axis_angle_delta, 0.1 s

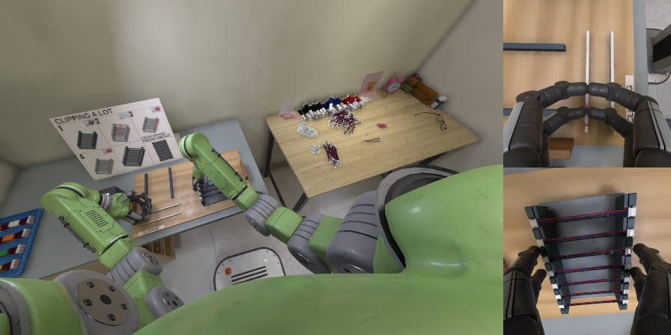R 478 73 58, 0 0 -100, 2 100 0, 125, tips 18 -71 148, 18 70 147, -18 71 147, -18 -69 147. L 421 337 46, 3 -48 -88, -100 -6 0, 0, tips 18 7 129, 18 -6 129, -18 -8 131, -18 8 131. Base. Camera 100 -15 730, 51 -14 -85, -25 -97 0

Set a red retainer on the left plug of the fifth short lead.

right position: 0.0 0.0 0.8; rotation: 0.78 -0.49 -0.38 0.1; gripper: 12.6; thumb: 0.0 -0.7 -0.3; index: 0.0 0.9 -0.3; middle: 0.0 0.8 -0.3; ring: 0.0 -0.9 -0.2
left position: 0.3 -3.8 1.4; rotation: -0.70 0.21 -0.68 1.5; thumb: 0.0 -0.1 0.0; index: 0.0 0.1 -0.1; middle: 0.0 0.3 -0.3; ring: 0.0 -0.4 -0.3
base: 0.0 0.0 0.0
